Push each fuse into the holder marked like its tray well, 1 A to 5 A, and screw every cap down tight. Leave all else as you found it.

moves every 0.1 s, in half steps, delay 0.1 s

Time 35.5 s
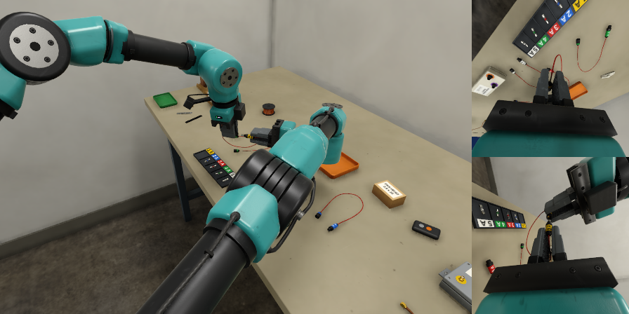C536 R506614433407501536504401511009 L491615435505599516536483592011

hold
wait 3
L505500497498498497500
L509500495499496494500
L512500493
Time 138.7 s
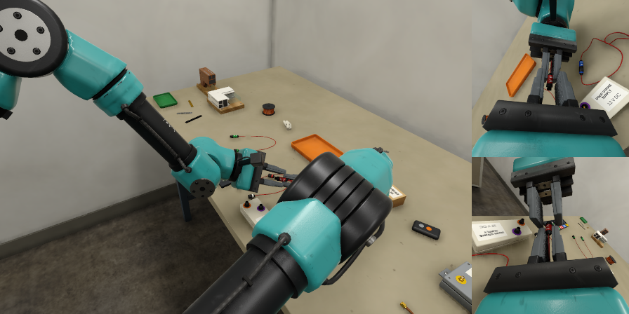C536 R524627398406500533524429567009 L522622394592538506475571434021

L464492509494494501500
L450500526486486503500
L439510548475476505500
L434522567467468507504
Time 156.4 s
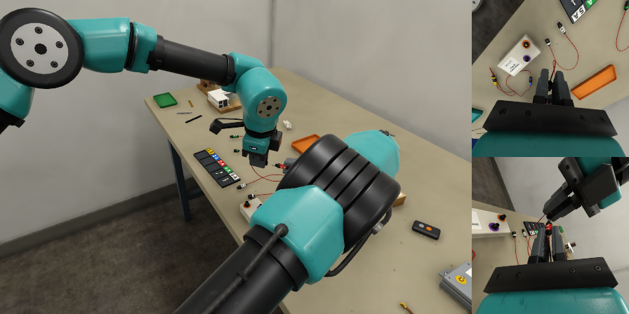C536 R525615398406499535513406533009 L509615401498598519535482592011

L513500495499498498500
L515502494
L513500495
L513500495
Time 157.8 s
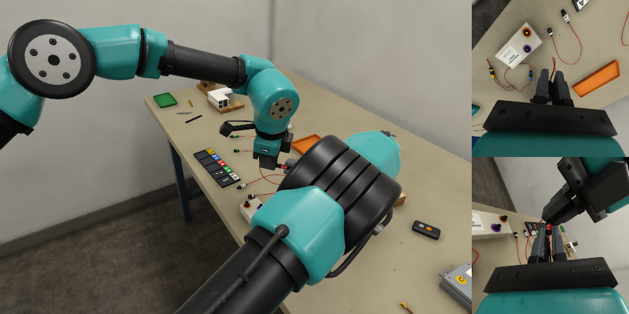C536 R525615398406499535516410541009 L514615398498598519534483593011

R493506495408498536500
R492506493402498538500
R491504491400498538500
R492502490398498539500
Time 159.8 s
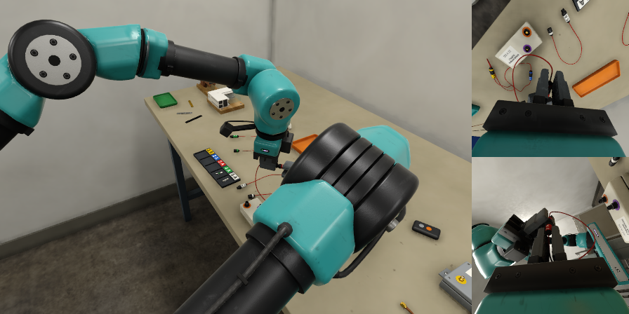C536 R523613392407499536488595470009 L515615398498598519534483592011

hold
hold
hold
hold
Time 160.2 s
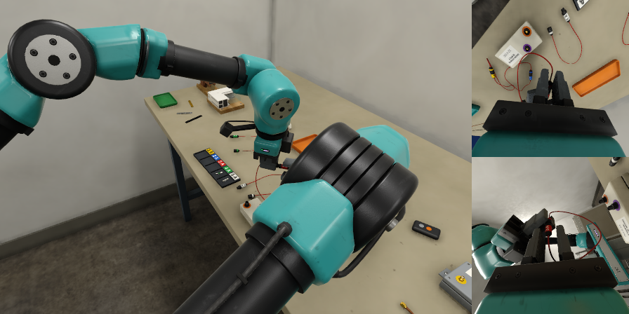C536 R523613393407499536488595470023 L515615398499598519534483592011

R499502498523500492500
R499506498553500480500
R500508500576500472500
R501510502589500466500
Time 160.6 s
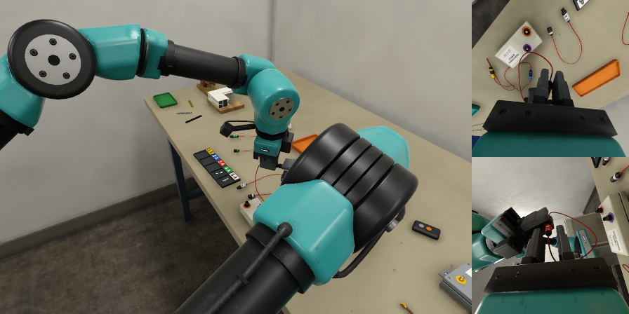C536 R523614392406499535498600496023 L515615398499598519534483592011

R502512503595502465500
R502510503597502464500
R501508506596502463500
R502506508598500462500
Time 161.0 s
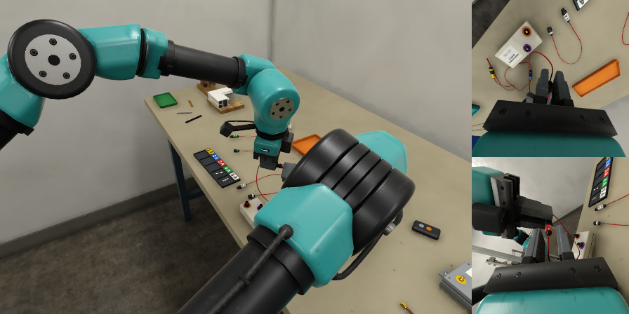C536 R523616393406499535523575562023 L515615398499598519534483592011

R503506510600500462500
R504504511599502463500
R504502511599502463500
R503498510599500463500
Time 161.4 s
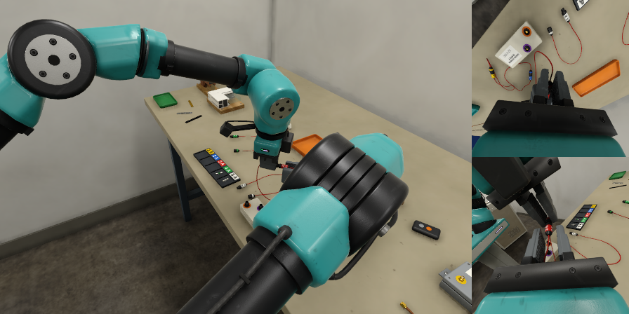C536 R524617395406499535535504594023 L515615398499598519534483592011

R503496510600500462500
R505494509599502463500
R504492507599502463500
R503492505598502462500
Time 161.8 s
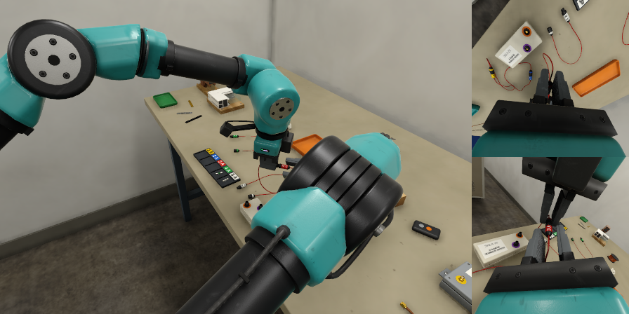C536 R525616397406499535523423560023 L515615398499598519534483592011

R501490506599502461500
R502490503600500462500
R500488500600500462500
R499488498597502464500
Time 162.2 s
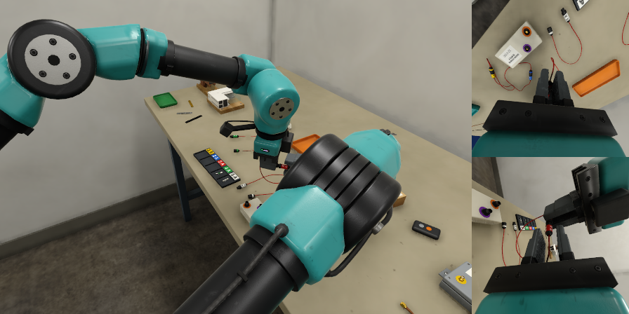C536 R525614398406499535500400498023 L515615398499598519534483592011

R498488497596502463500
R497492495594502464500
R498492492594500464500
R498494492594500464500
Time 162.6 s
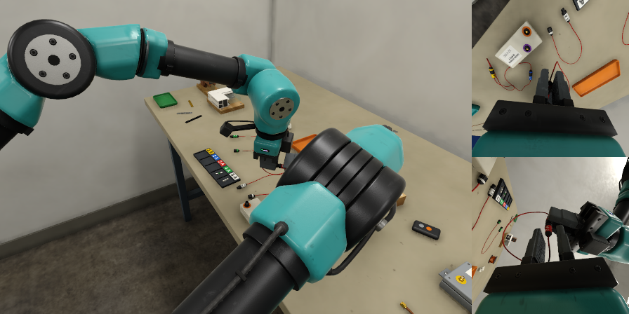C536 R525612397406499535473438427023 L515615398499598519534483592011

R497494490594500464500
R497498490595502465500
R497500490595502465500
R497502490596502463500
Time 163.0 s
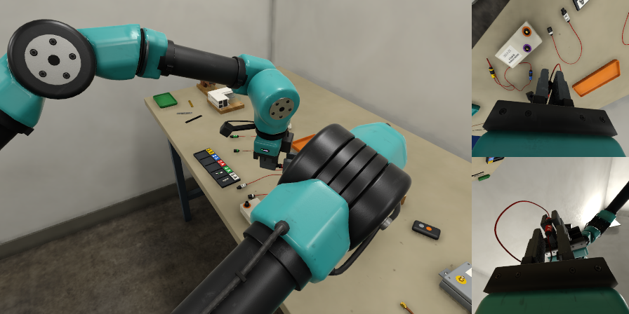C536 R524611395407499536464500407023 L515615398499598519534483592011

R495504491592500464500
R496504493574500472500
R497504495553500480477
R501502497528500489500
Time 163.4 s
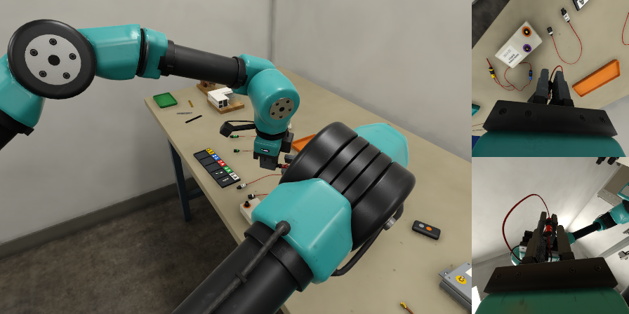C536 R523612393406499535473565429018 L515615398499598519534483592011

hold
hold
hold
R501498502475500509500
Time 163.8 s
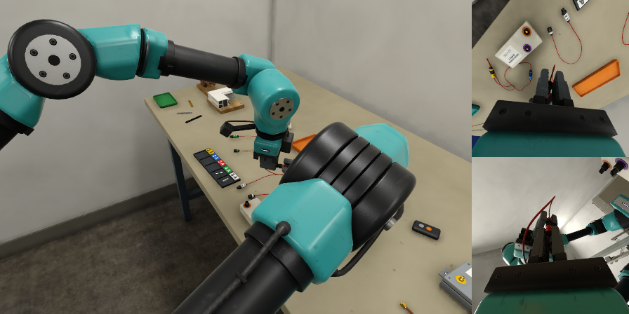C536 R523612393406499535474568432009 L515615398499598519534483592011

R502496503443500520500
R502496508423500529500
R503498510411500534500
R503500510408498536500
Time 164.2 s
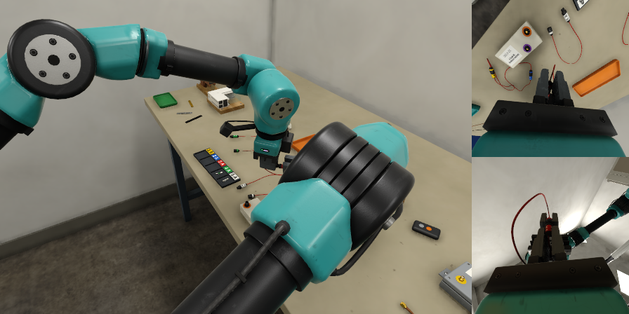C536 R524611395406499535466526410009 L515615398499598519534483592011

R503500510406498536500
R503502510405500535500
R503504510405500535500
R502506508406498536500
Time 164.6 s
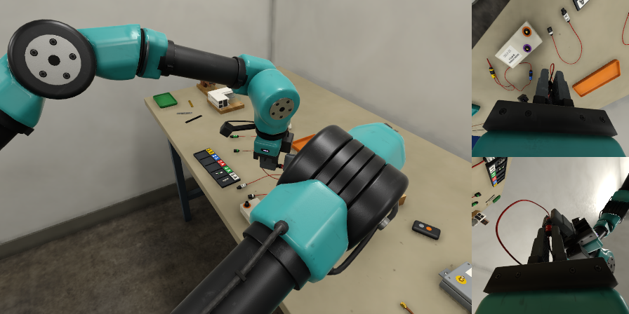C536 R524611397406500535469452418009 L515615398499598519534483592011

R504508507406498536500
R503510505406500536500
R502512503403500536500
R501510502401498537500
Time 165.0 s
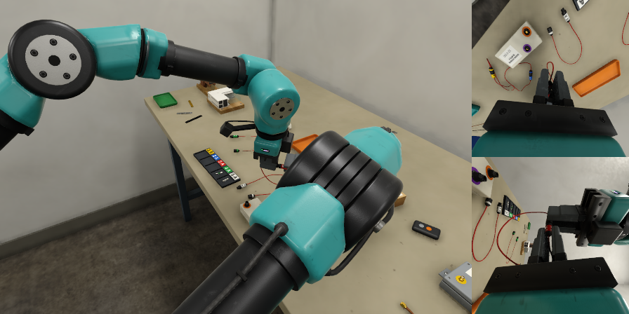C536 R525614398406499535494402483009 L515615398499598519534483592011

R499510498404498537500
R498510497403500536500
R500510496400500538500
R499510494402498538500
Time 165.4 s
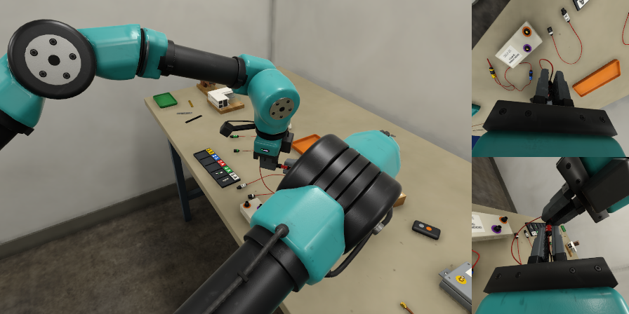C536 R525616398406499535521418554009 L515615398499598519534483592011

R498510492401498539500
R497506490400500538500
R496504489400500538500
R496500489401498537500
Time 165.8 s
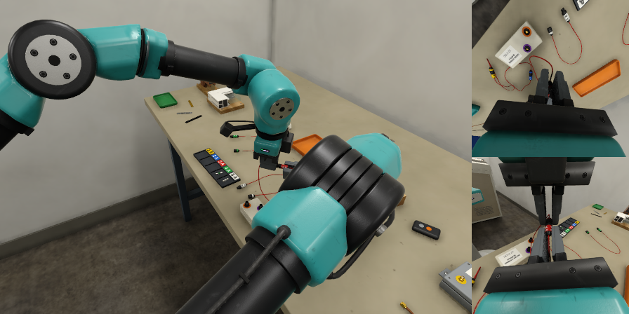C536 R524617396406499535535485593009 L515615398499598519534483592011

R497498490401498537500
R497496490402500538500
R497496490401500539500
R498494492401498537500
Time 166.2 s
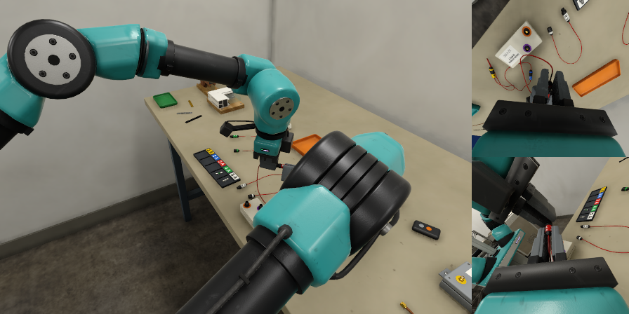C536 R523617394406499535527561574009 L515615398499598519534483592011

R499490494401498537500
R497490495401500537500
R498490497404500537500
R500490500408500536500
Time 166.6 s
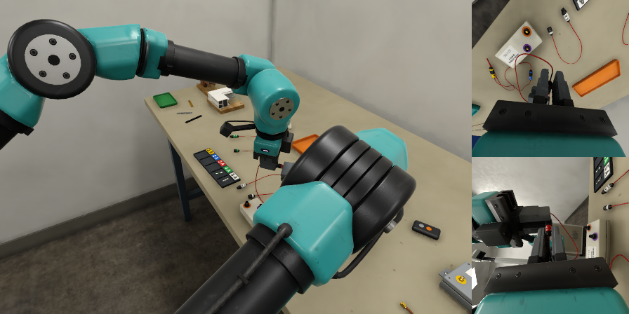C536 R522615392406499535507598520009 L515615398499598519534483592011

R500492500426500528500
R500494500449500519500
R500496500474500510500
hold
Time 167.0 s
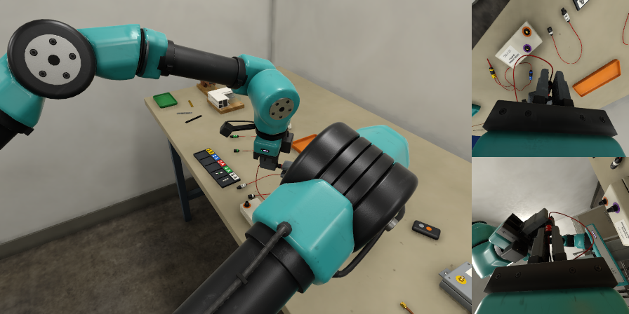C536 R522613393406499535488595471009 L515615398499598519534483592011

R500500500
R500500500500500500500
hold
R500500500500500500514
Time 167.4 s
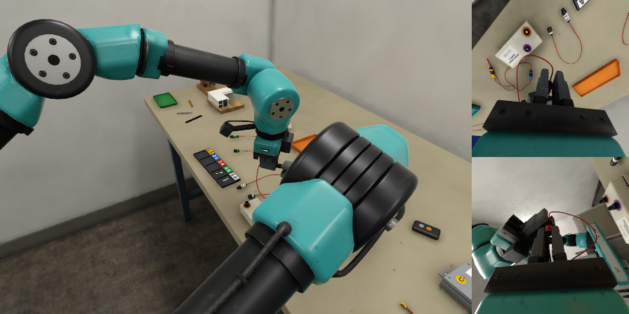C536 R523613393406499535488595470009 L515615398499598519534483592011

hold
hold
hold
R500500500503500498500
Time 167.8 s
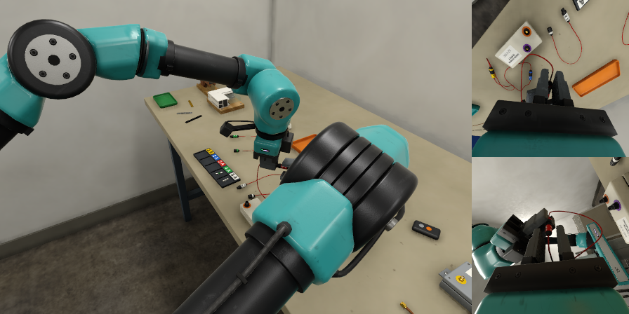C536 R522613393406499535488595470023 L515615398499598519534483592011

R500504500528500489500
R500508500557500480500
R500510500578502472500
R501510502589502466500
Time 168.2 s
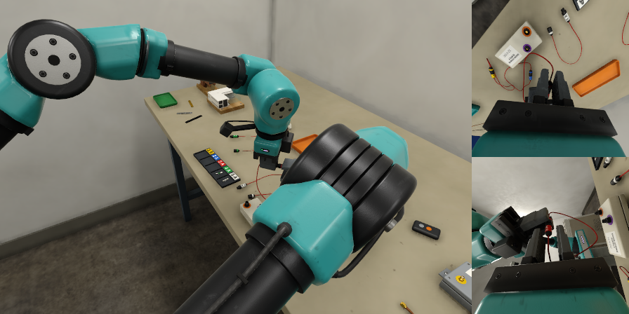C536 R522614393406499535498600499023 L515615398499598519534483592011

R502510503596502463500
R502510503598500462500
R503508505599500463500
R502506508599502463500
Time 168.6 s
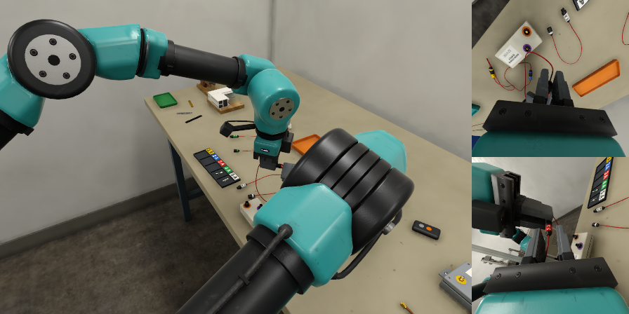C536 R523616393406499535524572566023 L515615398499598519534483592011

R503506510597502464500
R504504511598500462500
R504502511599500461500
R503496510600502462500
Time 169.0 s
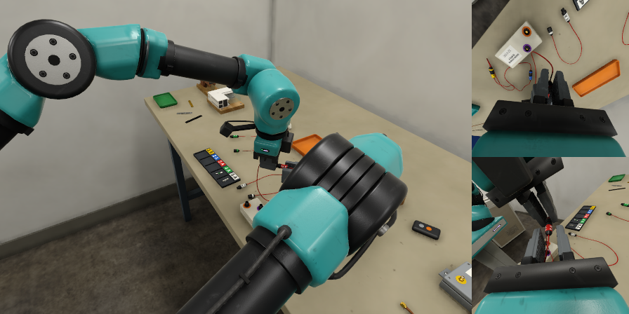C536 R524617395406500535535500594023 L515615398499598519534483592011

R503496510599502463500
R503494510599502463500
R502492508600500462500
R503490505599500463500
